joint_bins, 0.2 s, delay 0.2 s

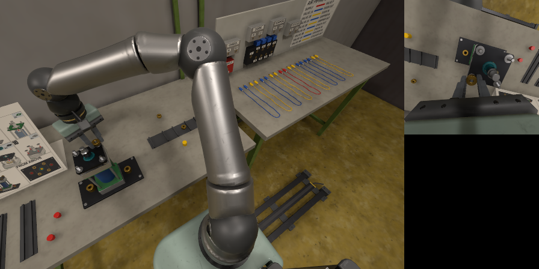R joints 24 42 77 99 -43 75 -139, 481 228 205, 0 0 -100, -36 93 0, 23. Torso joints 533. Base. Camera -3 110 678, 53 -33 -78, -53 -85 0

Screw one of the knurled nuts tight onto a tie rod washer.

121 114 109 128 145 118 199 0 128 128 128 128
